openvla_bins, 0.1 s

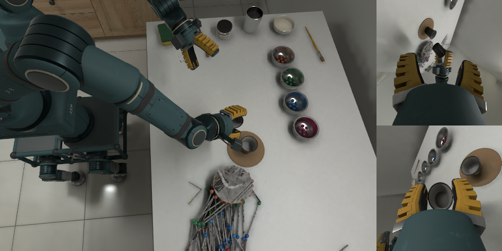R 146 -10 773, 74 -13 66, -18 91 38, 47. L 49 -204 804, 60 78 20, 56 -23 -79, 71. Camera 896, 1 -37 -93

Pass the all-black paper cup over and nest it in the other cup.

133 130 128 116 129 121 129 128 128 128 128 128 128 205
